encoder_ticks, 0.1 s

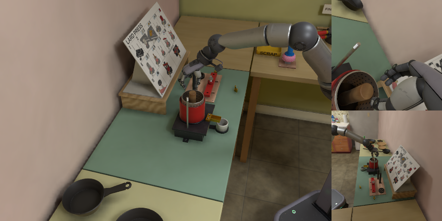R joints 145 11 -52 83 55 -39 -53, 487 -504 199, 1 -1 -100, 90 -44 1, 33, tips 13 17 104, 20 62 105, 5 63 105, -8 34 55. Torso joints 678. Base. Camera 1021 376 943, -33 -69 -65, -88 46 -5
3697,2177,1452,2996,2669,1602,1441,33,13,17,104,20,62,105,5,63,105,-8,34,55,678,0,0,2048

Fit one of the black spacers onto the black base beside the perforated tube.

3641,2257,1409,2860,2665,1547,1474,24,13,26,103,19,57,104,5,59,104,-8,34,54,678,0,0,2048
